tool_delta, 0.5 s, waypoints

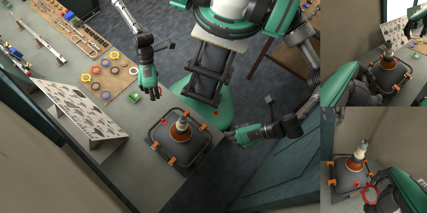R -23 889 516, 13 99 0, 4 0 -100, 47, tips 15 15 125, 24 77 126, 6 77 125, -10 40 64, -21 39 58. L 270 887 337, -21 88 43, 89 -1 45, 21, tips 15 -21 125, 15 -72 125, 6 -43 74, -10 -40 66, -21 -39 60. Base. Camera 1152, 0 90 44, 100 0 0

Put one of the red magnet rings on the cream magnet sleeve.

R598634454500500500485t500503500i500499500m500499500r500500500l501500501 L500500500500500500501t500500500i500500500m500500499r500500500l500500500 B500500500
